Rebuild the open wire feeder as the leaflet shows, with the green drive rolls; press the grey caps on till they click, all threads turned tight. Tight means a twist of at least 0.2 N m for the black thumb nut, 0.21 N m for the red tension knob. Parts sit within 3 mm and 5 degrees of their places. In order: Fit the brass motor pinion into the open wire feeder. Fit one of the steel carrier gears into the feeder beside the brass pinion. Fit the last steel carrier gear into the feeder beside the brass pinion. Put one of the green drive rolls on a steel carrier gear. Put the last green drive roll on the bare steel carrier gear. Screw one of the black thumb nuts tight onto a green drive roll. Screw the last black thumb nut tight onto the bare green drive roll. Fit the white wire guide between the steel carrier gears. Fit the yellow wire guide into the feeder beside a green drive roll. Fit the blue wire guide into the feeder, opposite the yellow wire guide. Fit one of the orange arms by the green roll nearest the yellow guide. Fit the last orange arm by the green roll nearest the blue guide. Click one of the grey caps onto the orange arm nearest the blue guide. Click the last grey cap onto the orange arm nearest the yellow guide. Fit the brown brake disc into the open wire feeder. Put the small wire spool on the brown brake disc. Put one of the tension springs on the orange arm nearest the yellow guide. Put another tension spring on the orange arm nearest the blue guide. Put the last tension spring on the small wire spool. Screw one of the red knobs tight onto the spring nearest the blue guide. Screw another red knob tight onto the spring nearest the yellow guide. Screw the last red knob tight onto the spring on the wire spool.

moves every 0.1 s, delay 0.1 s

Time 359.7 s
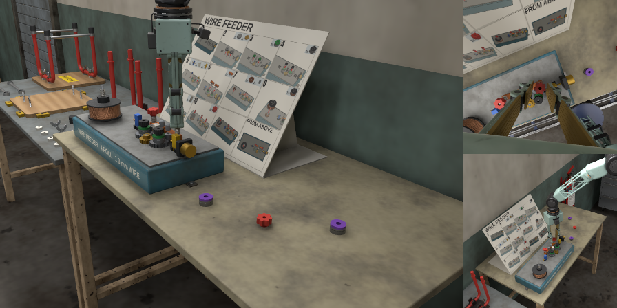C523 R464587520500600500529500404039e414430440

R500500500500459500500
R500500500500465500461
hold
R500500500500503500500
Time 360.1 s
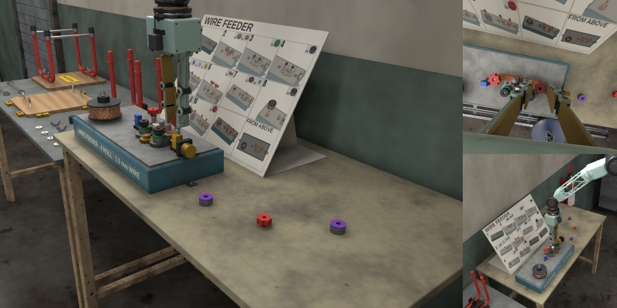C523 R464587520500600500569500427030e414430440

R500500500500523500500
R500500500500536500500
R500500500500542500500
R500500500500542500500
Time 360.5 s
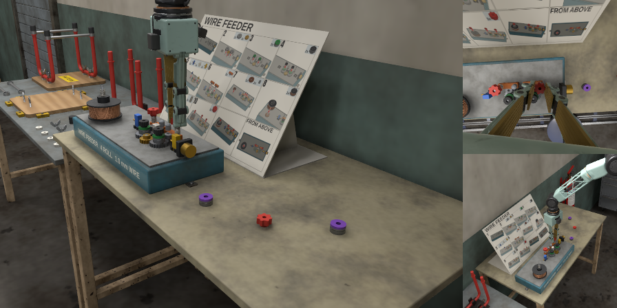C523 R464587519500600500530500405029e414431440

R499500501500541500500
R499500501500541500500
R500500501500542500500
R500500500500541500500
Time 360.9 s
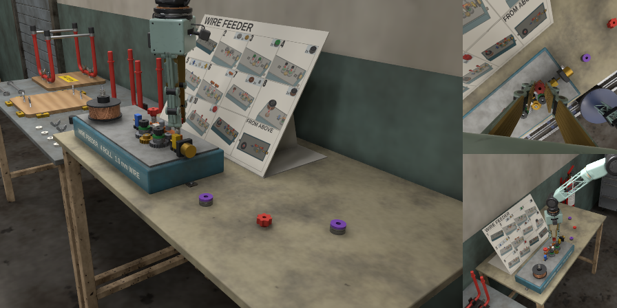C523 R464587519500600500462500407029e414431440

R500500501500541500500
R499500501500541500500
R499500501500541500500
R500500501500541500500
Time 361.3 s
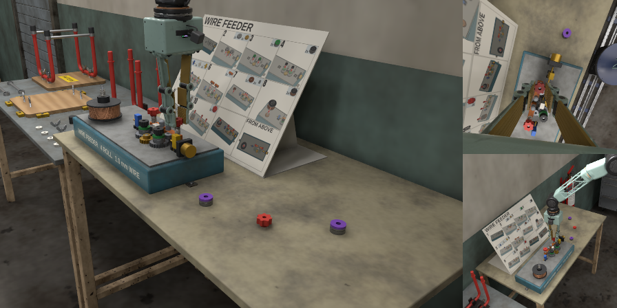C523 R464587519500600500421500439029e414430440

R500500501500541500500
R500500501500541500500
R500500501500541500500
R500500501500541500500
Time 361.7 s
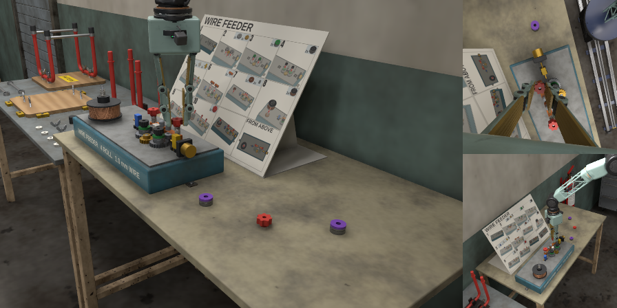C523 R464587519500600500400500496029e414430440

R500500501500541500500
R500500501500542500500
R500500501500542500500
R500500501500541500500
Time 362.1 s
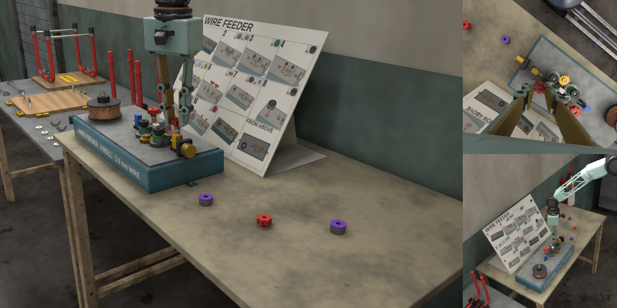C523 R464587519500600500416500554029e414431440

R500500501500541500500
R500500501500541500500
R500500501500541500500
R500500501500541500500
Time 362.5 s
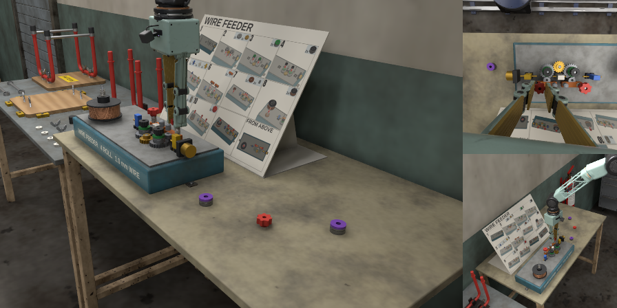C523 R464587519500600500462500593029e414430440

R500500501500541500500
R500500501500541500500
R500500501500541500500
R500500501499541500500
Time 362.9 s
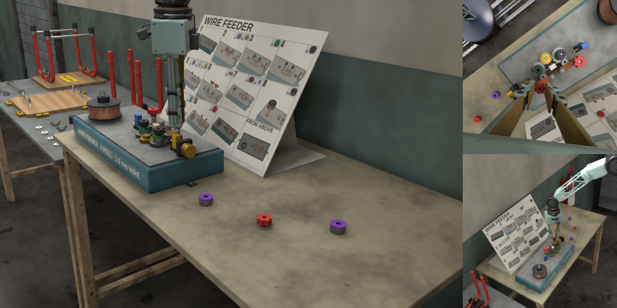C523 R464587519500600500529500596029e414430440

R500500501499541500500
R500500501500541500500
R500500501500541500500
R500500501500541500500
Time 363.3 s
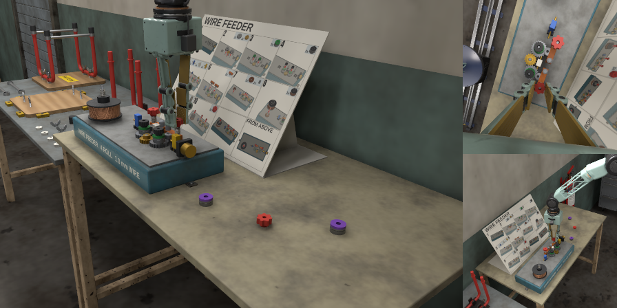C523 R464587519500600500574500567029e414430440

R500500500500541500500
R500500500500541500500
R500500500500542500500
R500500500500542500500
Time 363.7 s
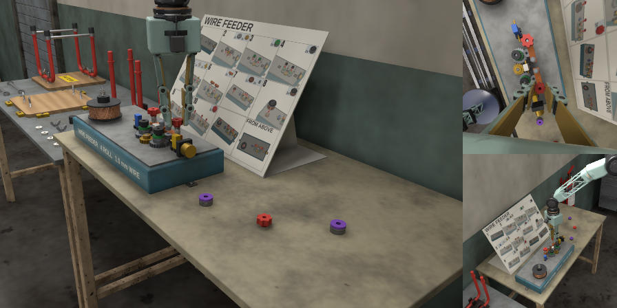C523 R464587520500600500599500513029e414431440

R500500500500541500500
R500500500500533500500
R500500500500517500500
R500500500500505500500
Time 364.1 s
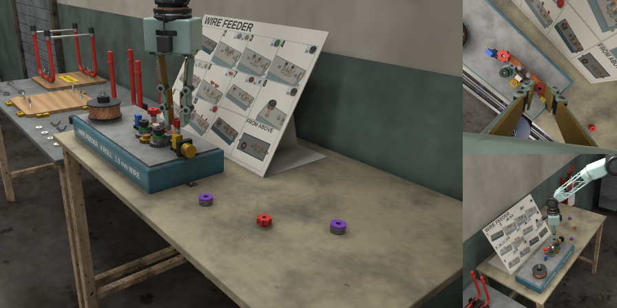C523 R464587520500600500595500468029e414431440

hold
hold
R500499500500497500510
R500499500500491500500
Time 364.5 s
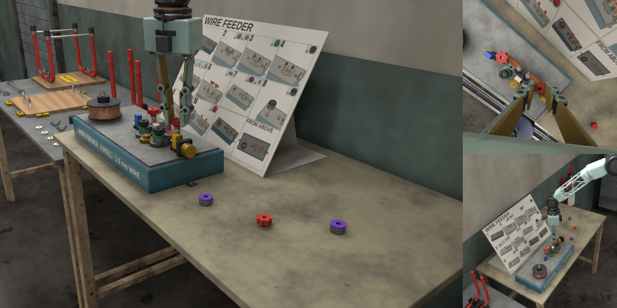C523 R464587519500600500595500468029e414431440

R500500500500478500500
R500500500500466500500
R500500500500460500500
R500500500500459500500
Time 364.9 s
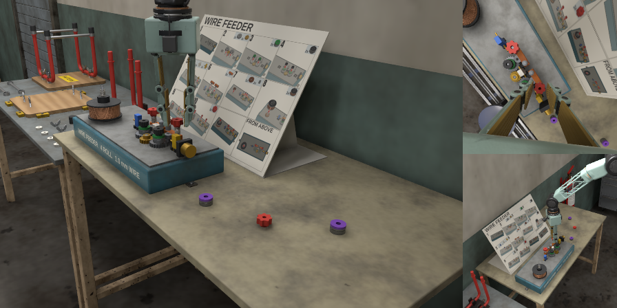C523 R464587520500600500598500519039e414430440

R500500500500459500500
R500500500500459501500
R500500500500459501500
R500500500500459500500
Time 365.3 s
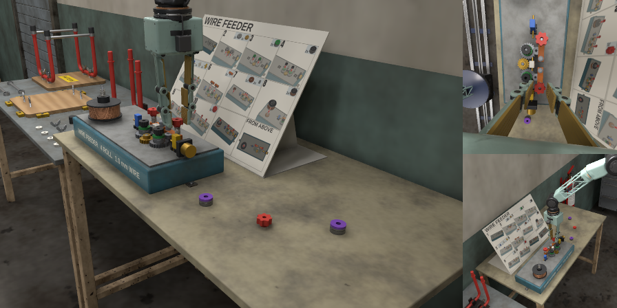C523 R464587519500600500575500566039e414431440

R500500500500459500500
R500500500500459500500
R500500500500459500500
R499500500500459500500
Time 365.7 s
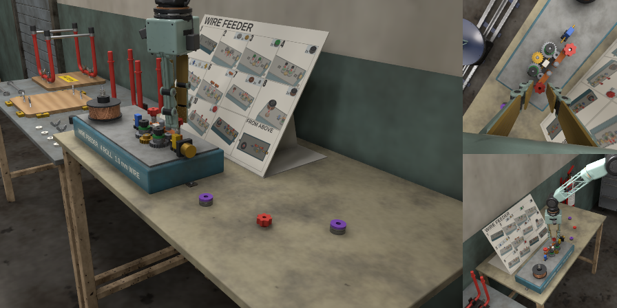C523 R464587519500600500524500597039e414431440

R500499500500459500500
R500500500500459500500
R500500500500459500500
R500500500500459500500
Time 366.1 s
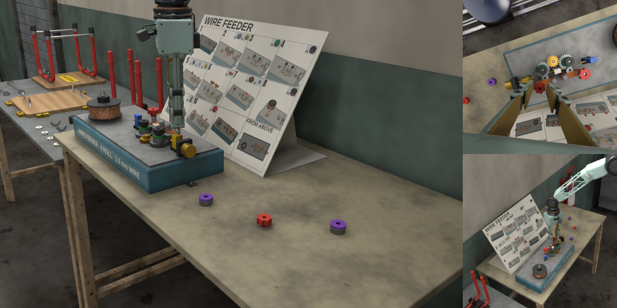C523 R464587519500600500464500593039e414430440

R500500500500458500500
R500500500500459500500
R500500500500459500500
R500500500500459500500
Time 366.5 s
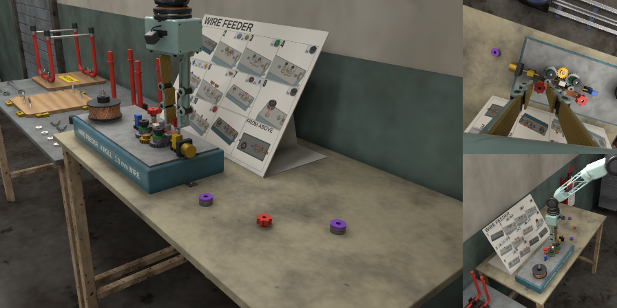C523 R464587520500600500417500555039e414430440

R500500500500459500500
R500500500500459500500
R500500500500459500500
R500500500500459500500
